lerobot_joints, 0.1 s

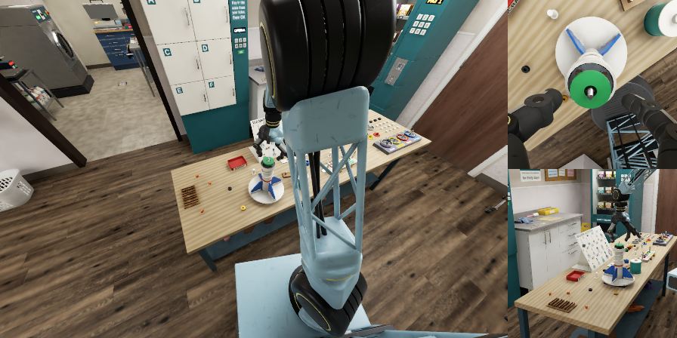R joints -34 20 -38 113 15 53 104, 625 24 301, 0 0 -100, -43 -90 0, 71, tips 0 -48 176, 30 125 157, 0 46 178, -30 125 156. Torso joints 506. Base. Camera 18 192 876, 67 -10 -73, -14 -99 0
{"j1.pos": -34.1, "j2.pos": 19.5, "j3.pos": -37.8, "j4.pos": 112.6, "j5.pos": 14.8, "j6.pos": 52.7, "j7.pos": 104.2, "grip.pos": 47, "thumb_x.pos": 0.0, "thumb_y.pos": -48.1, "thumb_z.pos": 175.9, "index_x.pos": 30.3, "index_y.pos": 124.6, "index_z.pos": 156.9, "middle_x.pos": 0.0, "middle_y.pos": 46.1, "middle_z.pos": 178.2, "ring_x.pos": -30.3, "ring_y.pos": 125.0, "ring_z.pos": 156.5, "t1.pos": 505.6, "forward.pos": 0.0, "left.pos": 0.0, "turn_left.pos": 0.0}

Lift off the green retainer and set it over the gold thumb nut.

{"j1.pos": -34.8, "j2.pos": 20.3, "j3.pos": -38.0, "j4.pos": 113.0, "j5.pos": 14.3, "j6.pos": 51.9, "j7.pos": 105.4, "grip.pos": 46, "thumb_x.pos": 0.0, "thumb_y.pos": -47.1, "thumb_z.pos": 175.9, "index_x.pos": 30.3, "index_y.pos": 124.8, "index_z.pos": 156.7, "middle_x.pos": 0.0, "middle_y.pos": 45.2, "middle_z.pos": 178.2, "ring_x.pos": -30.3, "ring_y.pos": 125.1, "ring_z.pos": 156.4, "t1.pos": 505.5, "forward.pos": 0.1, "left.pos": 0.0, "turn_left.pos": 0.0}
